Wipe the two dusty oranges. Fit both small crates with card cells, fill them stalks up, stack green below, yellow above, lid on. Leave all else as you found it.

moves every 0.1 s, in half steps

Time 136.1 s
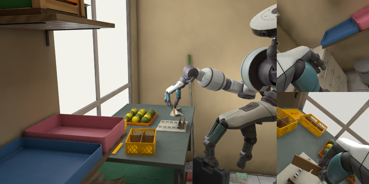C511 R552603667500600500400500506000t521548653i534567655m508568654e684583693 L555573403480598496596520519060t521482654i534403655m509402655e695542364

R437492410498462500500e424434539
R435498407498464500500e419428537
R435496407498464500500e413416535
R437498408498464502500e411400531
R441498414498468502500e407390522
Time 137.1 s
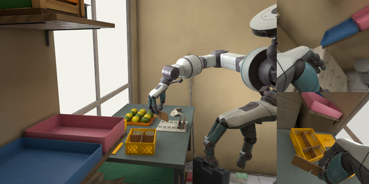C511 R524600626501600501412501452000t521548653i534566655m508568654e636526703 L555573403480598496596520519060t521482654i534403655m509402655e695542364

R443500420498470502500e386394454
R439500412498466502500e380410443
R435498409498464500500e382434439
R435496407498464500500
R435498407498464500500
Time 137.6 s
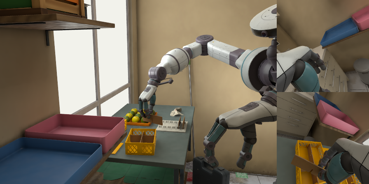C511 R507599602501600501432501426000t521548653i534566655m508568654e606505688 L555573403480598496596520519060t521482654i534403655m509402655e695542364

R435498407498464502500
R437502410498464502500
R447514424498470502500
R460532442498478500500
R475544467498486500500
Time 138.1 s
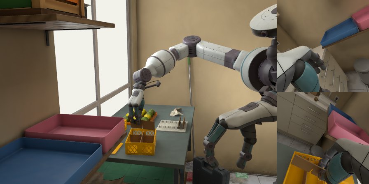C511 R493602581500600501456501410000t521548653i534566655m508568654e583508673 L555573403480598496596520519060t521482654i534403655m509402655e695542364

R489546486
R498532496
R502514500
hold
hold
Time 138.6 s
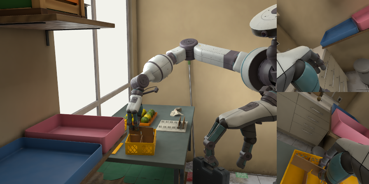C511 R492608579500600500458500409000t521548653i534566655m508568654e580512671 L555573403480598496596520519060t521482654i534403655m509402655e695542364

R500500500498502502500
R500504502492508504500
R502506504486514505500
R502510504488512504500
R502512500
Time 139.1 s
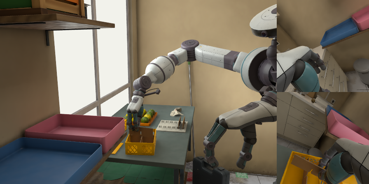C511 R492609579497600493452493413000t521548653i534566655m508568654e583514675 L555573403480598496596520519060t521482654i534403655m509402655e695542364

R500516496500494502500
R498518494500484502500
R496516494500472500500
R496512494500466500500
R496510492500464500500
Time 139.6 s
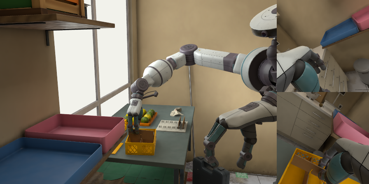C511 R491613578497600493467492406000t521548653i534566655m508568654e580522674 L555573403480598496596520519060t521482654i534403655m509402655e695542364

R498510492500470500500
R498514494500482500500
R498520498
R500526500
R500532500
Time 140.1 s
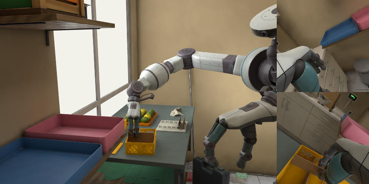C511 R491617577498600493481493402000t521548653i534566655m508568654e577527671 L555573403480598496596520519060t521482654i534403655m509402655e695542364

R500536500
R500536500
R500532500
R500526500
R500514500500500500500
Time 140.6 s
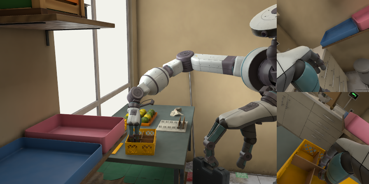C511 R491626577498600493481493402000t521548653i534566655m508568654e575531670 L555573403480598496596520519060t521482654i534403655m509402655e695542364

hold
R500500500
hold
Rt500506498i499497499
Rt500502500i500499500m500499500
R500502500t500499500i500501500m500501500
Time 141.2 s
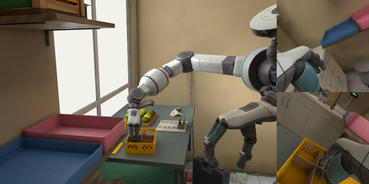C511 R491627577499600493481493402000t521548653i534567655m508568654e575532670 L555573403480598496596520519060t521482654i534403655m509402655e695542364

hold
R500498500i500501500m500501500
R500494500t500499500i500501500m500501500
R500488500t500497500i500503500m500503500
R500468500t500496500i500504500m500504500
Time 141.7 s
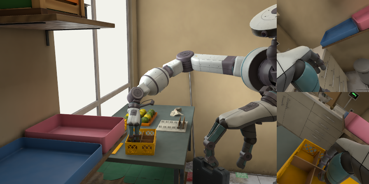C511 R491625577499600493481493402005t521545653i534569655m508571654e575531670 L555573403480598496596520519060t521482654i534403655m509402655e695542364

R500442502i500505500
R502418506500506500500i500504500
R510410512500512498500
R521424525500524498500
R534448545502532498500
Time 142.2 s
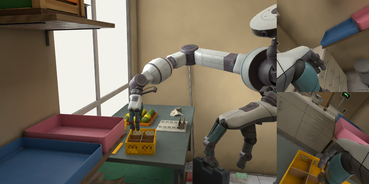C511 R494606581498600493469493405011t521543653i534574655m509574654e582521675 L555573403480598496596520519060t521482654i534403655m509402655e695542364

R550474564502538498500
R559490576500538498500t500499500
R565498585500540498500
R565500585502540498500
R567500583502538496500
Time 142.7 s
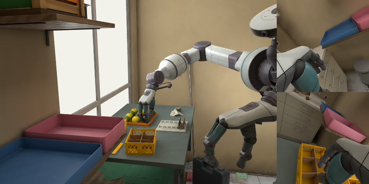C511 R509604601497600494438494422012t521542653i534574655m509574654e606516691 L555573403480598496596520519060t521482654i534403655m509402655e695542364

R565500583502538496500
R565500585502538498500
R565500585502540498500
R565502585502540498500
R565500585502538496500
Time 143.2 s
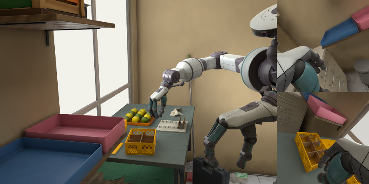C511 R526604623497600495415495447012t521542653i534574655m509574654e639533703 L555573403480598496596520519060t521482654i534403655m509402655e695542364

R565500585502538496500e626632509
R563500586502540496500e618626494
R565502587504540496500e611610484
R565502587504538496500e603600476
R565500589504538496500e599584472
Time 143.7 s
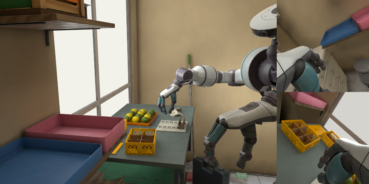C511 R543605644498600497402497479012t521542653i534574655m509574654e669564702 L555573403480598496596520519060t521482654i534403655m509402655e695542364

R565500589504540496500e593568470
R567500589504540496500e585558465
R567500587502540496500e581552463
R563504584502538496500e573540465
R559512578504536496500
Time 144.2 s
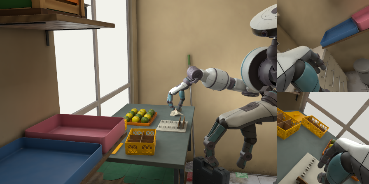C511 R558605664498600497401498511012t521542653i534574655m509574654e692581692 L555573403480598496596520519060t521482654i534403655m509402655e695542364

R546528564504528496500
R534542545502518496500
R519546525502508496500
R508542512502504498500
R502526504
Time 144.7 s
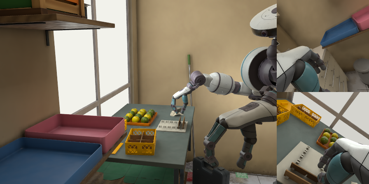C511 R565615674500600499403500526012t521542653i534574655m509574654e701586686 L555573403480598496596520519060t521482654i534403655m509402655e695542364

hold
hold
R500516500
R498534500502498500500
R498546500
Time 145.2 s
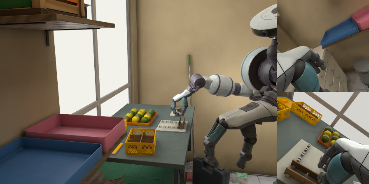C511 R565620674500600500403500525012t521542653i534574655m509574654e702587685 L555573403480598496596520519060t521482654i534403655m509402655e695542364

R498544500
R500538500
R500528500e504500498
R500514500500500500500
hold
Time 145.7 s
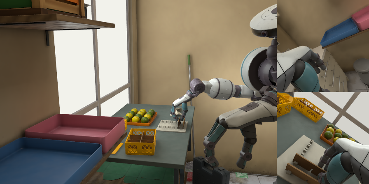C511 R565627674500600500403500525012t521542653i534574655m509574654e703588685 L555573403480598496596520519060t521482654i534403655m509402655e695542364

hold
hold
Re502488506
Re503466516
R500500500e503448522
Re501442524
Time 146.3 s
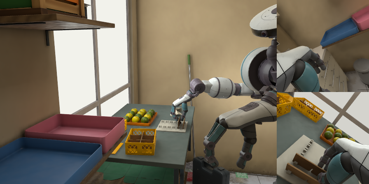C511 R565627674500600500403500525012t521542653i534574655m509574654e704582687 L555573403480598496596520519060t521482654i534403655m509402655e695542364

Re499444522
R500502500e499444522
Re497446520
Re495450518
Re495452516
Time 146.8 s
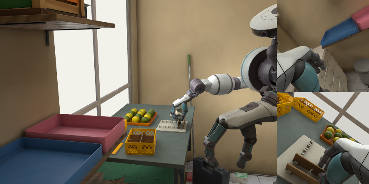C511 R565627674500600500403500525012t521542653i534574655m509574654e703568693 L555573403480598496596520519060t521482654i534403655m509402655e695542364

hold
hold
hold
Ri500499500
R500502500t500503500i500496500m501497500
Rt500504500i500495500m501496500
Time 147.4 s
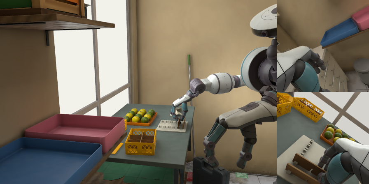C511 R565627674500600500403500525011t521542653i534573655m509573654e703565694 L555573403480598496596520519060t521482654i534403655m509402655e695542364

Ri500494500m500496500
R500498500t500504500i500494500m500495500
Rt500504500i500495499m500495500e498494502
R500496500t500501500i500498499m500495500
R500474500t501502499i499498499m500500499
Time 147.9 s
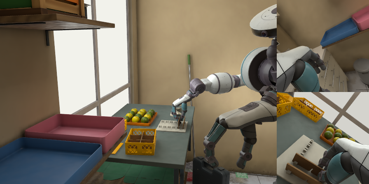C511 R565627674500600500403500525000t521546654i534566655m509567655e703564694 L555573403480598496596520519060t521482654i534403655m509402655e695542364

R500446500t501506498i499496499m499500499
R498416500500504500500t501510497i499495499m499498498
R490404498500512498500e478490511
R466412491500522498500i499495498m500496498e443478526
R441434484500532498500e408468539
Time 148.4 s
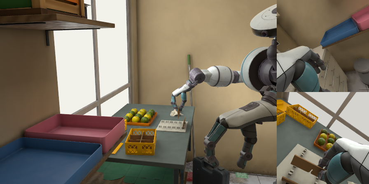C511 R562607673500600500406500533000t521547653i534565655m509568654e698562696 L555573403480598496596520519060t521482654i534403655m509402655e695542364

R413462477500538500500e374452545
R397484474502538500500
R389494472502536498500
R389496472502536500500
R389496472502536500500
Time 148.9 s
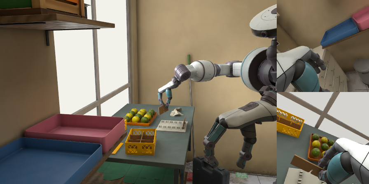C511 R537602667500600499421501561000t521547653i534565654m509568654e661547705 L555573403480598496596520519060t521482654i534403655m509402655e695542364

R391496470502536500500
R391496470502536500500
R391496470500536500500
R391496472500534500500e352434454
R389496472502534500500e356450445
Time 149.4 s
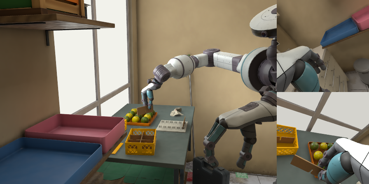C511 R509601659501600499444501583000t521547653i534565654m509568654e621526698 L555573403480598496596520519060t521482654i534403655m509402655e695542364

R391496472502536500500
R391496470502536502500
R391496472502534502500
R391496472502534500500
R391496472502536500500e385494408
